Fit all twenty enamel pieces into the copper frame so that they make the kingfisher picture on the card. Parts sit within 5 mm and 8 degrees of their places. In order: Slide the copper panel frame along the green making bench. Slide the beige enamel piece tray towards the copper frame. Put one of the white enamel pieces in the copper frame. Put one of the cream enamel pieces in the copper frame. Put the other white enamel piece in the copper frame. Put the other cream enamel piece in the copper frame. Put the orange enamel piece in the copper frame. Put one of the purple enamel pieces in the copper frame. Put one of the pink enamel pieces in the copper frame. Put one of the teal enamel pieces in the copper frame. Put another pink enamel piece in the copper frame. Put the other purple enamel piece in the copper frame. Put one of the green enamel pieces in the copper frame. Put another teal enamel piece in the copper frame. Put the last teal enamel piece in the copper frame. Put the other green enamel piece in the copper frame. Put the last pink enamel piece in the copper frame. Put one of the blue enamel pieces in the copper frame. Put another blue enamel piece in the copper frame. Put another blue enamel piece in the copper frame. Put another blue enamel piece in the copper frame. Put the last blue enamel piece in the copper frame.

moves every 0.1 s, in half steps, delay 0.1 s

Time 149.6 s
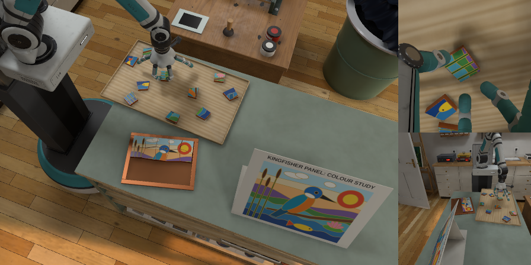C565 R471767447500600499495499400052t500459647i612464629m517525647r482525646l388464629e408624442

R499512498
R499526498
R498524500502502500500
R498514500
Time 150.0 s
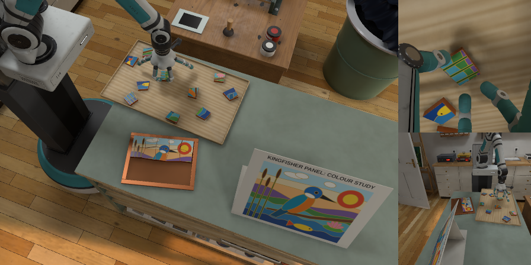C565 R471770447500600499495499400052t500459647i612464629m517525647r482525646l388464629e410626442

hold
hold
hold
R498500500t500511501m497495501r503495501
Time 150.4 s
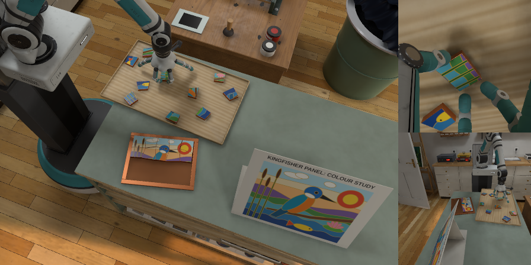C565 R471772447500600500494500400052t500459647i612464629m517525647r482525647l388464629e411627442

hold
Rt500512500m497494500
Rt500514498m495492498r504494499
Rt500515496m495491497r504494499
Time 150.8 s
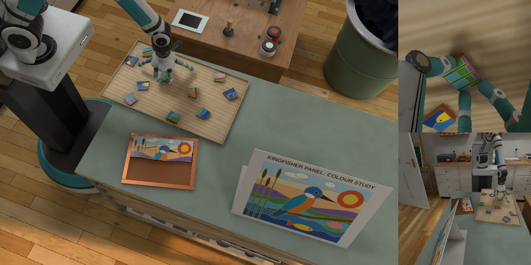C565 R472772447500600500494500400037t500472647i612464629m514521648r485521648l388464629e411627442

Rt500516495r504494499
Rt500516494r504492498
Rt500517492r504490497
R497502497t500515491r504487495
hold
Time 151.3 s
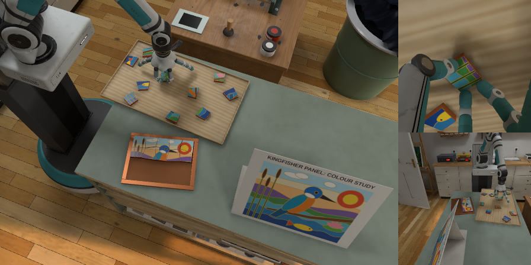C565 R472771447500600500494500400036t500473648i612464629m514521649r486522649l388464629e411627442

hold
hold
R497486497
R497470495500498500500
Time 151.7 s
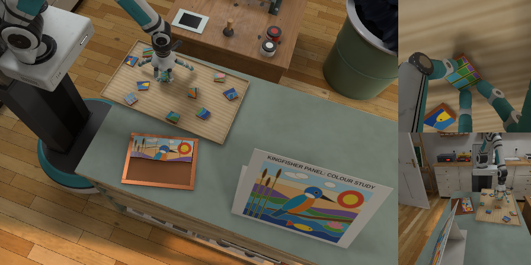C565 R471771447500600500494500400036t500473647i612464629m514522649r486522649l388464629e411626442

R494466482500492498500
R488472462500484500500
R483480430500470500500
R479488405500456500500
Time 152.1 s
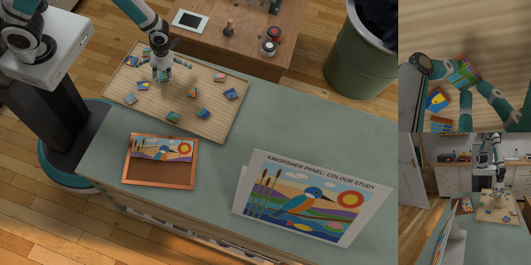C565 R470765438500600500507500400036t500473647i612464629m514522649r486522649l388464629e406622438

R475492385500448500500
R471496376498444500500
R472498374498444500500
R472498374498444500500
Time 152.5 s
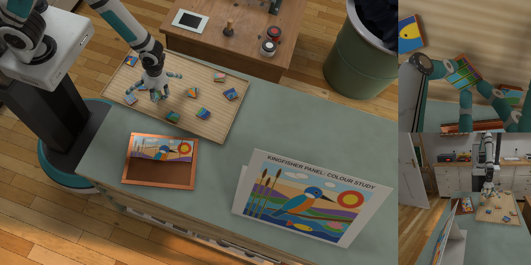C565 R464764412500600501547500412036t500473647i612464629m514522649r486522649l388464629e402621427

R472498372498442500500
R472498372498442500500
R472498372498442501500
R472500374498442501500
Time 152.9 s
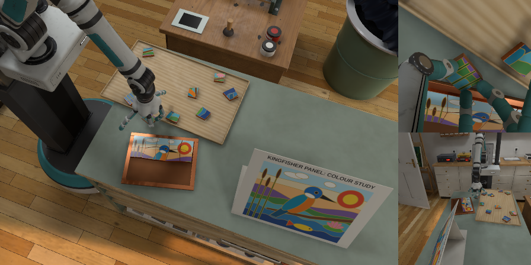C565 R458764384500600501580500440036t500473647i612464629m514522649r486522649l388464629e400623415

R472500374498444500500
R474502375498444500500
R475504385498448500500
R478508402498456501500
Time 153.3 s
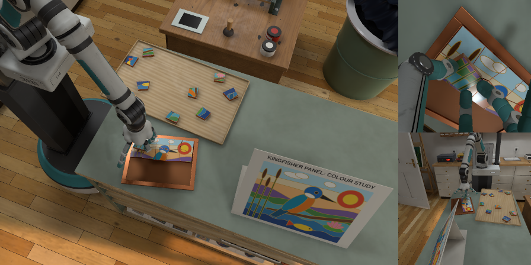C565 R453765361501600501596500474036t500473647i612464629m514522649r486522649l388464629e399626405

R484510428498468501500
R492508457498480500500
R496504481498490500500
R497500495
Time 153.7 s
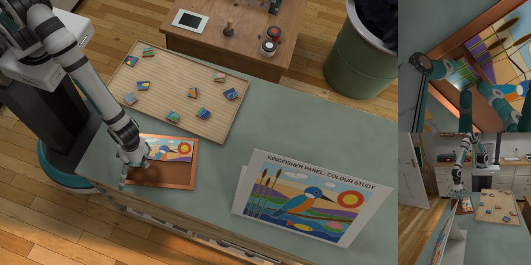C565 R450767347500600500600500495036t500473647i612464629m514522649r486522649l388464629e399631396

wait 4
R500498502
hold
R500500502
hold
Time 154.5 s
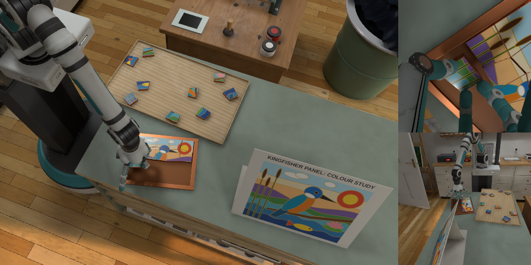C565 R450767347500600500600500495036t500473647i612464629m514522649r486522649l388464629e399631396

hold
hold
R494500501501500494500
R491504502502500490500
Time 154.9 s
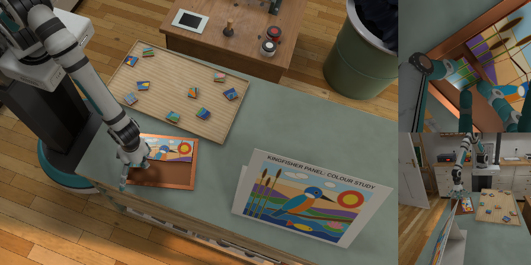C565 R450767347502600500600498495036t500473646i612464629m514522649r486522649l388464629e399630396

R491508502
R496510501500500498500
R499508506
R500504510
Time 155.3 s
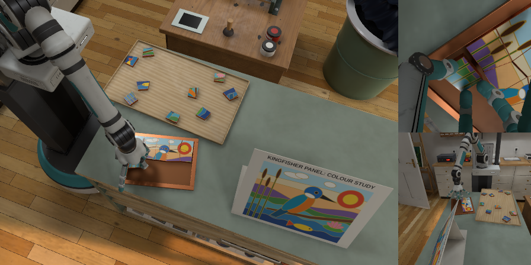C565 R449769347504600501600496495036t500473646i612464629m514522649r486522649l388464629e399631395

R500506508
R497508503
R493506503
R491500502
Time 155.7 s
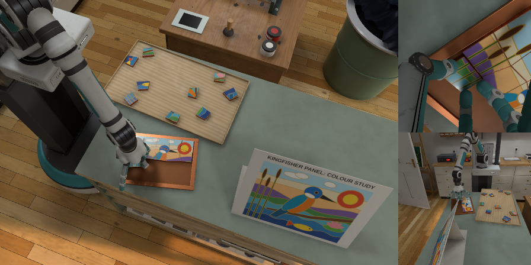C565 R449771349504600501600496495036t500473646i612464629m513522649r486522649l388464629e399631395

R494498501
hold
R498498500
hold
Rt500489500m502502500r494503499
Rt500493497m503504500r493502499
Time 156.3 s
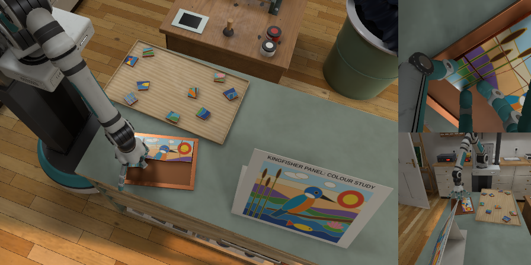C565 R448771348504600501600496495036t500473646i612464629m513522649r486522649l388464629e399631395

Rt500493497m504506501r492501499
Rt500488500m503503500r496503499
Rt500490502m502500499r502500498
Rm503500499r504500499
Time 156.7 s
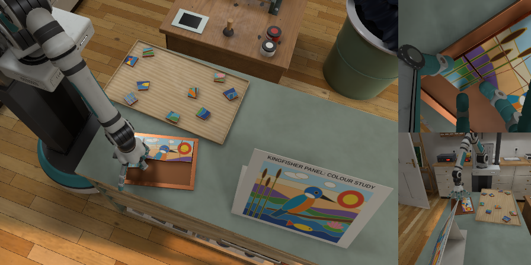C565 R448771348505600501600496495051t500461645i612464629m516525649r479524648l388464629e399631395

Rm501499498
Rt500500501
Rm500500499
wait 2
R498488501
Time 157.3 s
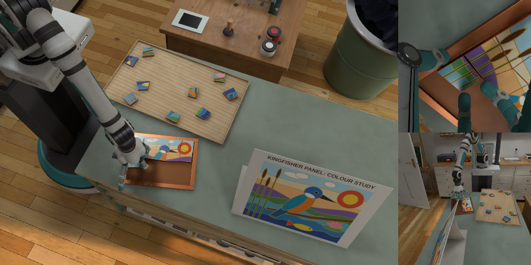C565 R448771348504600501600496495052t500457647i612464629m518524647r483523647l388464629e399631395

R499478504
R507470514500504500500
R519468531500506500500
R540472557500510500500
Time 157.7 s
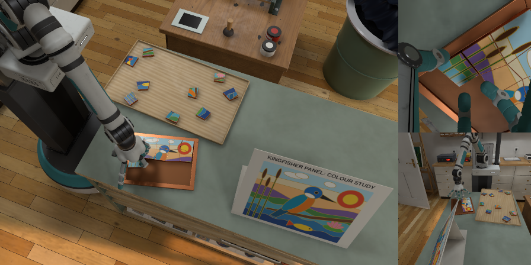C565 R450766351505600501600495493052t500457647i612464629m518525647r483523647l388464629e398628399

R558482579501514502500
R568490594501516504500
R573496601500518502500
R572500603500520502500
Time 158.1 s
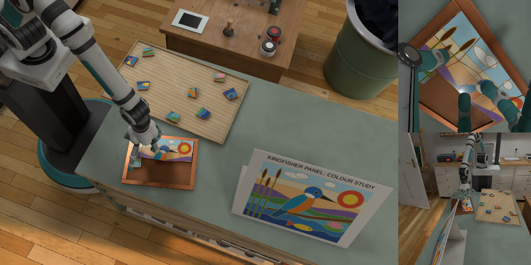C565 R463763368502600500598498483052t500457647i612464629m518525647r483523647l388464629e404627409

R571502601501518502500
R567506592501516502500
R558510579502514500500
R540512559500510500500
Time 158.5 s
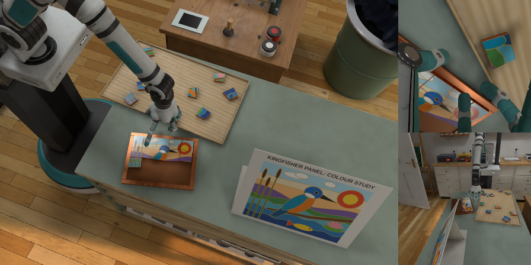C565 R479764390500600500595500469052t500457647i612464629m518525647r483523647l388464629e412630417

R522512536500508500500
R509506514
R501500502
hold
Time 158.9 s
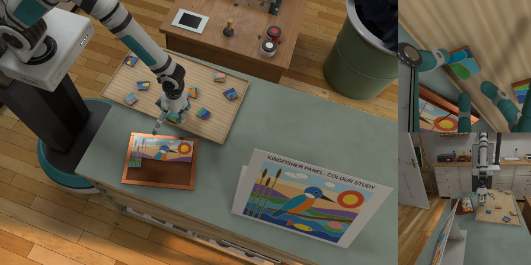C565 R484767397500600499594500465052t500457647i612464629m518525647r483523647l388464629e415632419

hold
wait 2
R497498495
hold
hold
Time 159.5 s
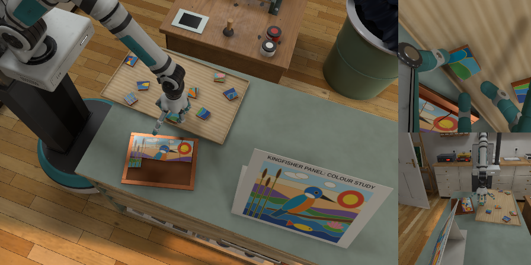C565 R484767396500600500594500465052t500457647i612464629m518525647r483523647l388464629e415632419

hold
R498512500500496500500
R498526501
R498524501500496500500
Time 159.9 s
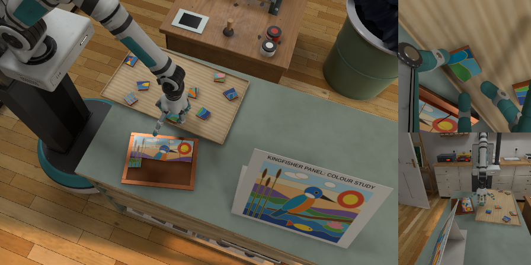C565 R483769396500600500594500466052t500457647i612464629m518525647r483523647l388464629e415633419

R498514500
hold
hold
hold
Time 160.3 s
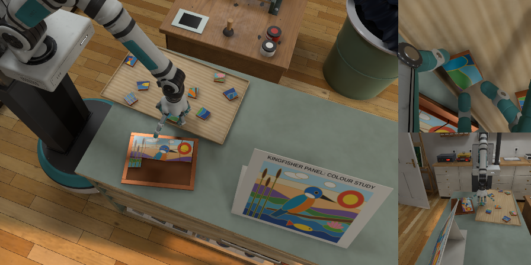C565 R484772397500600500595500468052t500457647i612464629m518525647r483523647l388464629e417634418

Rt500512501m497495501r504495501
hold
Rt500512500m497495501r504495500
Rt500512498m495494499r505493498
Rt500514496m495493498r506491496
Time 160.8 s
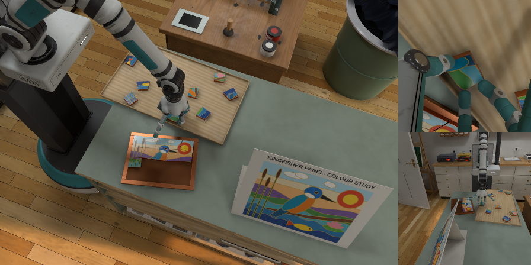C565 R484771396500600500595500468039t500468648i612464629m515521648r486520648l388464629e417634418

Rt500516494m494492497r506490495
Rt500518492m494490495r506489495
Rt500519491m494489495r504488495
R498502500m495488495r503487495
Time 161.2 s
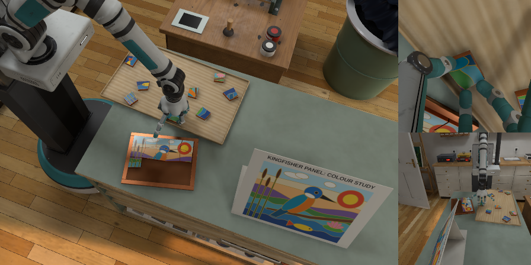C565 R484771396500600500595500468037t500469648i612464629m513521649r487521649l388464629e417634418

hold
hold
R498486500
R499470498500502500500
R494466492500512500500t500493503m500501500r501501500
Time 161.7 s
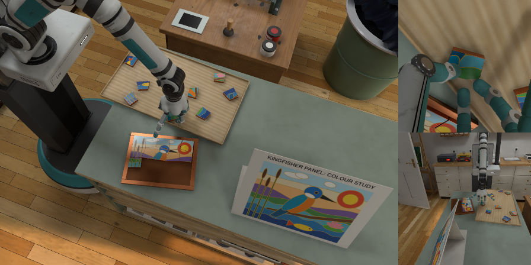C565 R484769396500600500594500467013t500486640i612464629m510511645r489510645l388464629e416633419

R490472483500526498500m502505502
R487484478500534500500t500487505
R491494486502522500500
R497498495
